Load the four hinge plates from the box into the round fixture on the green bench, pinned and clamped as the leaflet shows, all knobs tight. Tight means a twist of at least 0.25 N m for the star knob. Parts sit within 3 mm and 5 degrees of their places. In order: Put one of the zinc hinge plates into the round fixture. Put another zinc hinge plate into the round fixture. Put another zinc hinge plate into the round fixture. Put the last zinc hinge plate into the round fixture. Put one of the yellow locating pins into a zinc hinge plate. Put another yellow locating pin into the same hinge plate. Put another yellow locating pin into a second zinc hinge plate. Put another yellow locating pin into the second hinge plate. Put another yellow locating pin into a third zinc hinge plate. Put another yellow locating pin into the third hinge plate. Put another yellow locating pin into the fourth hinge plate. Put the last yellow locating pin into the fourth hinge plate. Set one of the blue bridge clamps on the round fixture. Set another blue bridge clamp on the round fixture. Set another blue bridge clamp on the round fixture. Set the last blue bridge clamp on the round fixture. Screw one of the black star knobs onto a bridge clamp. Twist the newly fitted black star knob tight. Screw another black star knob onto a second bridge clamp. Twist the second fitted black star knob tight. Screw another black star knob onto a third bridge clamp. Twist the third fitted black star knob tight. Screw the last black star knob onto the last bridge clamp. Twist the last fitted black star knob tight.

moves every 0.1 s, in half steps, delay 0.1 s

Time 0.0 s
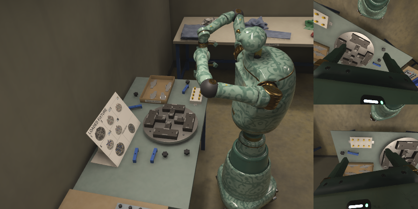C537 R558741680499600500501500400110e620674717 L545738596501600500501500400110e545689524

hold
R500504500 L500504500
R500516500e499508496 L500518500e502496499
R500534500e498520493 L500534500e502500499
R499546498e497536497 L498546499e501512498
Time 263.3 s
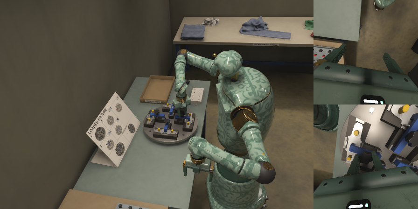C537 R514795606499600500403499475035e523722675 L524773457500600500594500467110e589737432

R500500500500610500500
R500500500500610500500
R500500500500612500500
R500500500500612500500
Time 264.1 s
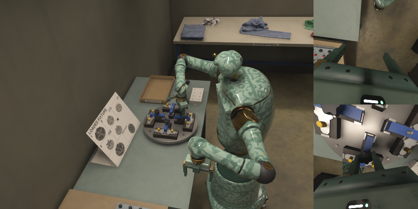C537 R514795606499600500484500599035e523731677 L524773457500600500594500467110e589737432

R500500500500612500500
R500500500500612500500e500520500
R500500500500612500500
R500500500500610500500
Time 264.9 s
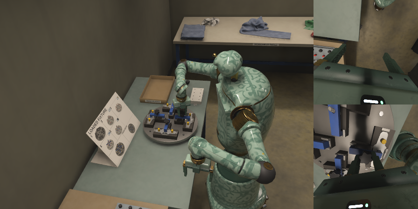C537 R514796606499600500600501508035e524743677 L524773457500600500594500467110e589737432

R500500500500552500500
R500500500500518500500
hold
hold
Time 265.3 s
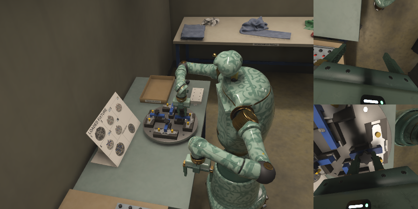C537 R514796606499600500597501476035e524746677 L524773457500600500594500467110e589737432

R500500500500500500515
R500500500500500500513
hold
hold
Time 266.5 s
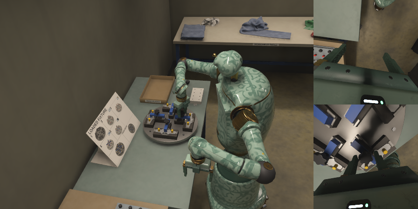C537 R514796606499600500567501575048e524739677 L523773457500600500594500467110e589737432

R500498500500390500500
R500500500500388500500
R502500501500388500500
R500498500500390500500
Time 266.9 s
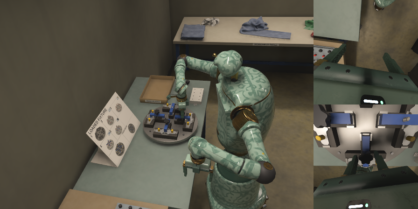C537 R513796606499600500490499599048e523732677 L523773457500600500594500467110e589737432

R502498501500390500500
R500498500500388500500
R500498500500388500500
R500498500500390500500
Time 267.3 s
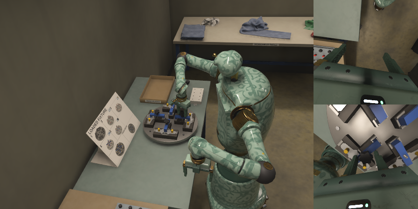C537 R513796606498600500419498559048e523727676 L524773457500600500594500467110e589737432

R502500501501390498500
R502500501501390498500
R500498500500390500500
R500498500500390500500e502470494
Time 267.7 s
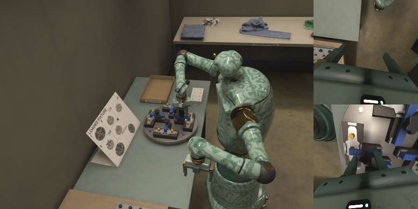C537 R514796606499600501402499481048e523723675 L523773457500600500594500467110e589737432

R502498501500388500500
R502500501500390500500
R499500502501390498500
R499498502501390498500
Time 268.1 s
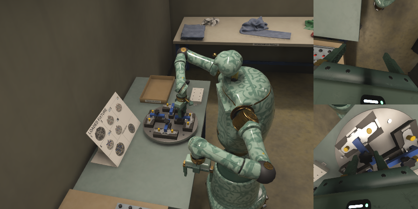C537 R514796606498600500448499415048e523717673 L524773457500600500594500467110e589736432

R500498500500394500500
R502498499500402500500
R500500500500430500500
R499500502500468500500
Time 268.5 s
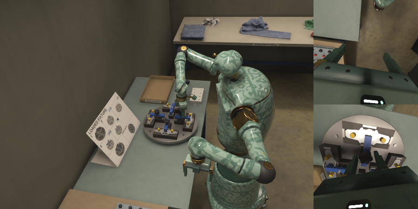C537 R514796606499600500520500402048e523714672 L524773457500600500594500467110e589736432

hold
R502498501500500500500
R502498501500500500460
R500500500500500500460
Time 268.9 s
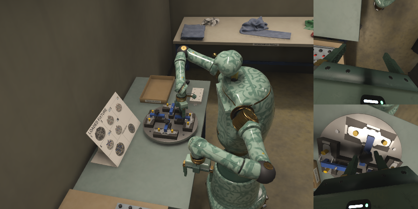C537 R514796606499600500528500404048e524713672 L524773457500600500594500467110e589736432

R500500500500500500464
hold
R500500500500520500500
R500500500500554500500
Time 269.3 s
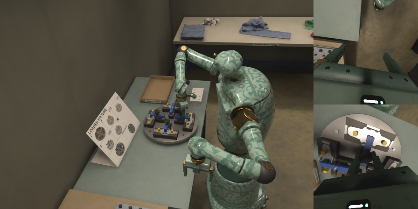C537 R514796606499600500527500404035e524713672 L524773457500600500594500467110e589736432

R500500500500580500500
R500500500500594500500
R500500500500602500500
R500500500500602500500
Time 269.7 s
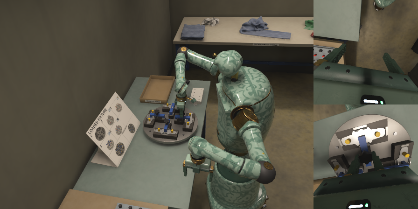C537 R514796606499600500467500406035e523716673 L524773457500600500594500467110e589736432

R499500502500602500500
R499500502500604500500e500514506
R500500500500604500500
R500500500500604500500
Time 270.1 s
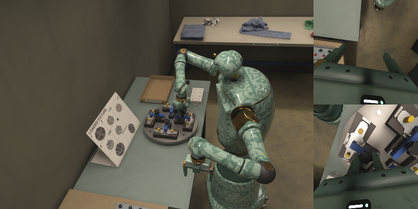C537 R514796606499600500410499456035e523720674 L524773457500600500594500467110e589737432

R500500500500602500500
R500500500500602500500
R500500500500602500500
R500500500500602500500
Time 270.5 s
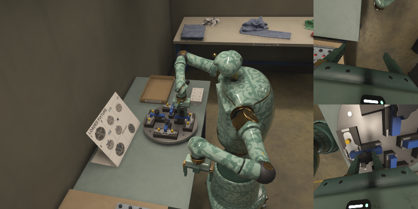C537 R514796606499600500405499531035e523724675 L524773457500600500594500467110e589737432

R502500501500602500500
R502500501500604500500
R502500501500604500500e501516504
R502500501500602500500
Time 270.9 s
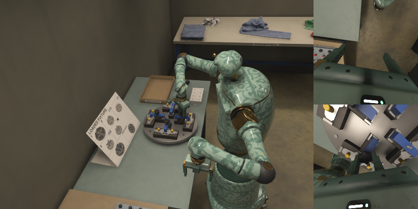C537 R513796606499600500454500589035e523729677 L523773457500600500594500467110e589737432

R502500501500602500500
R502500501500602500500
R502500501500604500500
R502500501500604500500
